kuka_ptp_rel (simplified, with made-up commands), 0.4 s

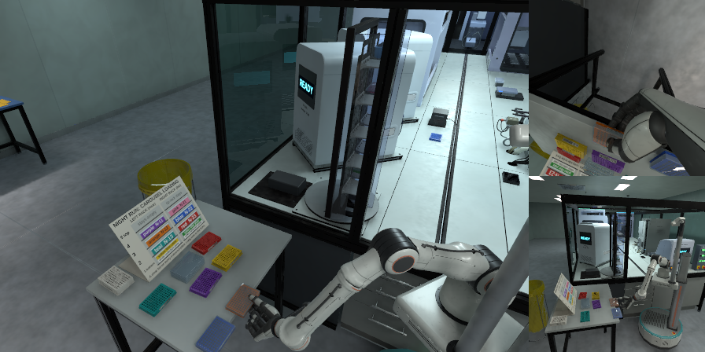R joints -75 61 85 -101 52 -60, 462 620 9, 97 25 0, 0 -1 -100, 18, tips 22 47 177, 34 87 178, 9 86 178, -14 57 94, -30 56 85. Torso joints 584. Base. Camera -278 897 1094, 77 -35 -53, -42 -91 -1

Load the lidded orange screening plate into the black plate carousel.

GRIP(0.0)
SET_thumb({thumb_x 0.1, thumb_y 1.8, thumb_z -0.7})
SET_index({index_x 0.2, index_y -2.3, index_z -0.7})
SET_middle({middle_x 0.3, middle_y -1.5, middle_z -0.6})
